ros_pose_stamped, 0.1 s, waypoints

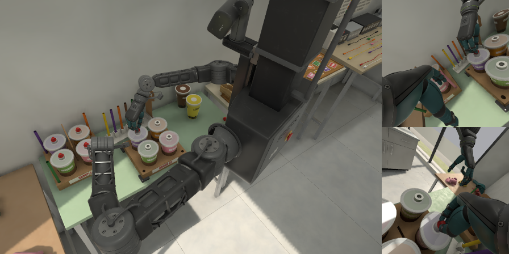R 518 149 178, -1 4 -100, -16 99 5, 5, tips 16 34 124, 24 55 126, 6 53 125, -11 43 56. L 451 364 223, 0 0 -100, -94 34 0, 89, tips 14 5 124, 24 -98 126, 6 -99 125, -10 -40 66. Base. Camera -206 662 1151, 41 -53 -74, -75 -66 6
right_pose: {position: {x: 0.5178, y: 0.1491, z: 0.1778}, orientation: {x: 0.083, y: -0.996, z: -0.023, w: 0.005}}
right_gripper: {position: 0.0048}
right_thumb: {thumb_x: 0.0155, thumb_y: 0.0340, thumb_z: 0.1242}
right_index: {index_x: 0.0239, index_y: 0.0550, index_z: 0.1261}
right_middle: {middle_x: 0.0061, middle_y: 0.0526, middle_z: 0.1247}
right_ring: {ring_x: -0.0108, ring_y: 0.0433, ring_z: 0.0556}
left_pose: {position: {x: 0.4506, y: 0.3642, z: 0.2225}, orientation: {x: -0.576, y: 0.818, z: 0.001, w: 0.001}}
left_gripper: {position: 0.0888}
left_thumb: {thumb_x: 0.0145, thumb_y: 0.0052, thumb_z: 0.1243}
left_index: {index_x: 0.0239, index_y: -0.0984, index_z: 0.1257}
left_middle: {middle_x: 0.0061, middle_y: -0.0989, middle_z: 0.1253}
left_ring: {ring_x: -0.0099, ring_y: -0.0400, ring_z: 0.0659}
base: {forward: 0.0000, left: 0.0000, turn_left: 0.000}

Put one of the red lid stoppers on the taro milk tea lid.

right_pose: {position: {x: 0.5177, y: 0.1496, z: 0.1765}, orientation: {x: 0.082, y: -0.996, z: -0.028, w: 0.002}}
right_gripper: {position: 0.0000}
right_thumb: {thumb_x: 0.0183, thumb_y: 0.0425, thumb_z: 0.1220}
right_index: {index_x: 0.0220, index_y: 0.0462, index_z: 0.1229}
right_middle: {middle_x: 0.0063, middle_y: 0.0517, middle_z: 0.1238}
right_ring: {ring_x: -0.0108, ring_y: 0.0433, ring_z: 0.0555}
left_pose: {position: {x: 0.4506, y: 0.3637, z: 0.2229}, orientation: {x: -0.578, y: 0.816, z: 0.002, w: 0.000}}
left_gripper: {position: 0.0893}
left_thumb: {thumb_x: 0.0146, thumb_y: 0.0055, thumb_z: 0.1242}
left_middle: {middle_x: 0.0061, middle_y: -0.0989, middle_z: 0.1252}
left_ring: {ring_x: -0.0099, ring_y: -0.0405, ring_z: 0.0654}
base: {forward: 0.0000, left: -0.0001, turn_left: 0.000}
